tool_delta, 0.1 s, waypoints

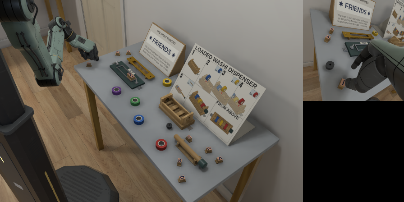R -347 926 1337, 2 99 15, 99 0 -14, 18, tips 19 30 149, 20 82 150, 8 52 89, -13 48 80. Base. Camera 996, 1 69 73, 100 -1 0

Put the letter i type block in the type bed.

R501484514500504505501t500500500i500499500m500500499r500500499 B501500500
